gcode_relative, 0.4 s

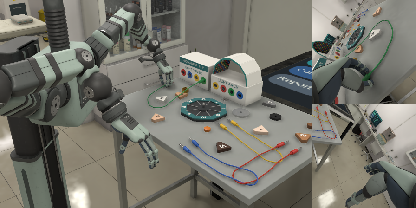R 377 -302 201, 0 0 -100, 95 -30 0, 81, tips 13 -10 103, 18 89 104, 3 90 105, -11 90 102. L 291 581 15, 1 2 -100, -78 63 0, 23, tips 13 -22 104, 20 -57 106, 5 -58 106, -8 -34 55. Base. Camera 579 -1019 718, -19 87 -45, 98 19 -3

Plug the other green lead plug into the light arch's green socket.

T2 G91 G1 X-0.8 Y-1.3 Z-3.2 A0.0 B0.0 C0.0 S18.7
T2 M100 (thumb) 0.3 -3.3 0.6
T2 M100 (index) -0.3 4.9 -0.3
T2 M100 (middle) 0.0 4.2 -0.1
